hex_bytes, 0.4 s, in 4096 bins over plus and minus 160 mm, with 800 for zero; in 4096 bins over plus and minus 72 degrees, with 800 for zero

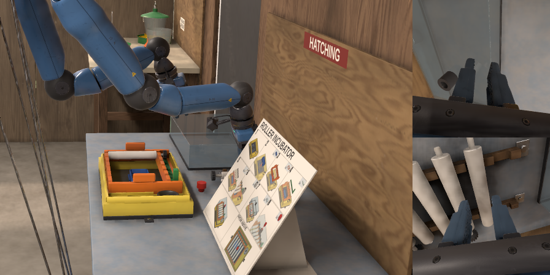R 146 639 1967, 13 97 20, -18 -18 97, 32. L -56 546 2171, 36 93 12, -93 35 7, 22. Base. Camera 710, 1 28 96, 100 -5 0

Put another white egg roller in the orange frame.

804804818800800800AA2800800800800800800C54800800800
